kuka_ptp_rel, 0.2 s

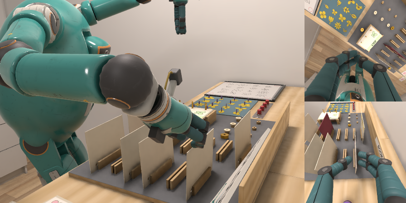R joints 13 76 9 51 123 -91 -2, 396 -601 151, 45 64 -62, 83 -55 3, 14, tips 0 -16 145, 12 15 146, -12 15 146. L joints 113 31 -66 74 -77 104 -21, 468 -18 336, 0 0 -100, -1 -100 0, 0, tips 0 5 145, 12 -3 146, -12 -3 146. Torso joints 480. Base. Camera 312 -1148 375, 3 96 -26, 100 -4 -5

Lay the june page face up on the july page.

R: PTP_REL {A1 4.24, A2 -1.06, A3 -3.20, A4 -4.32, A5 -1.66, A6 -1.95, A7 -0.68}
L: PTP_REL {A1 0.01, A2 -0.05, A3 -0.01, A4 -0.11, A5 -0.02, A6 0.01, A7 -0.07}
